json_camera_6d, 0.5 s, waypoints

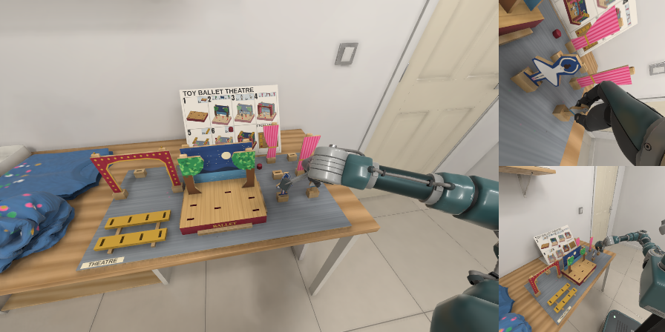R 221 53 601, 42 60 67, -17 -68 72, 1, tips 15 38 124, 24 53 126, 7 55 125, -10 43 56, -22 42 51. Base. Head -17 40. Camera 501, 0 -77 -64
{"arm": {"position": [0.221, 0.053, 0.601], "rotation": [-0.889, 0.421, 0.180, -0.175, -0.676, 0.716], "gripper": 0.001, "thumb": [0.015, 0.038, 0.124], "index": [0.024, 0.053, 0.126], "middle": [0.007, 0.055, 0.125], "ring": [-0.010, 0.043, 0.056], "little": [-0.022, 0.042, 0.051]}, "base": [0.000, 0.000, 0.000], "head": [-0.296, 0.692]}

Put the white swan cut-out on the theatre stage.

{"arm": {"position": [0.163, 0.060, 0.533], "rotation": [-0.889, 0.422, 0.181, -0.175, -0.675, 0.717], "gripper": 0.000, "thumb": [0.017, 0.051, 0.120], "index": [0.022, 0.046, 0.123], "middle": [0.006, 0.049, 0.123], "ring": [-0.010, 0.044, 0.055], "little": [-0.021, 0.042, 0.051]}, "base": [0.000, -0.001, -0.001], "head": [-0.280, 0.696]}
